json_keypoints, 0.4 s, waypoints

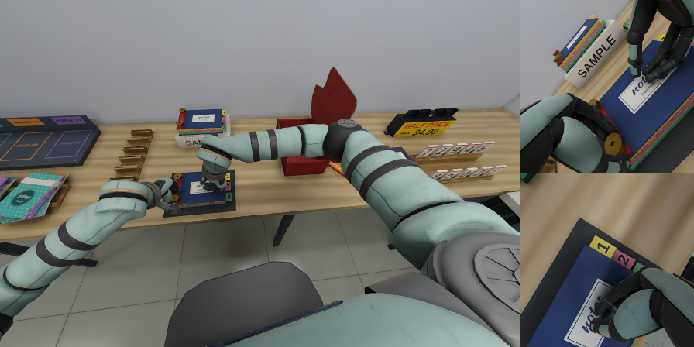R 462 63 52, 33 71 -62, -27 -56 -78, 4, tips 13 31 105, 18 48 105, 4 47 105. L 434 158 50, -1 0 -100, -99 17 1, 29, tips 13 -18 105, 17 -60 105, 3 -60 105. Base. Camera 137 -19 544, 54 -17 -82, -25 -97 4
{"right": {"points": [422.1, -21.7, 126.6, 465.1, 70.1, 61.3, 458.6, 56.6, 42.5], "thumb": [12.6, 30.6, 104.8], "index": [17.8, 47.7, 105.1], "middle": [3.6, 46.8, 105.2]}, "left": {"points": [434.9, 158.4, 170.1, 409.6, 162.2, 50.3, 457.8, 153.8, 49.9], "thumb": [13.1, -18.4, 104.6], "index": [17.3, -59.9, 105.2], "middle": [3.3, -60.0, 104.8]}, "base": [0.0, 0.0, 0.000]}

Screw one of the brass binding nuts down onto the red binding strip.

{"right": {"points": [423.0, -22.0, 117.7, 468.3, 73.6, 58.1, 458.3, 52.7, 28.7], "thumb": [12.2, 30.7, 104.0], "index": [17.8, 48.5, 105.5], "middle": [2.6, 74.8, 110.1]}, "left": {"points": [435.8, 157.6, 170.3, 416.8, 157.1, 50.3, 454.3, 159.4, 50.3], "thumb": [12.6, -22.7, 104.7], "index": [18.0, -52.7, 105.3], "middle": [3.3, -54.5, 104.9]}, "base": [0.0, 0.2, 0.000]}
